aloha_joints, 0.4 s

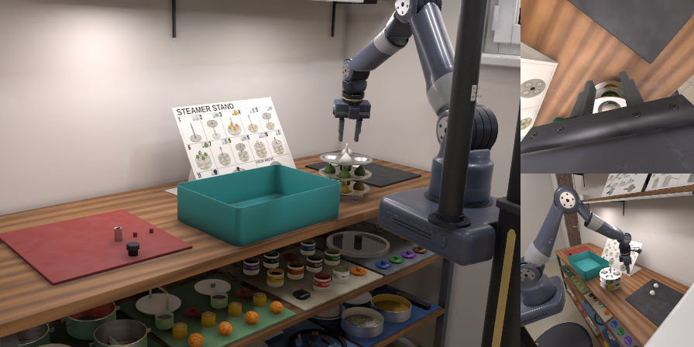R joints 5 43 76 -4 51 22, 598 -62 162, 15 -7 -99, -43 -90 0, 41. Torso joints 533. Base. Camera -952 1121 543, 85 -47 -26, -48 -88 3
[0.094, 0.753, 1.333, -0.068, 0.895, 0.386, 0.37, 0.533, 0.000, 0.000, 0.000]

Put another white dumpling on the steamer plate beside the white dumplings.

[0.203, 0.979, 1.044, -0.028, 0.943, 0.172, 0.41, 0.533, 0.000, 0.000, 0.000]
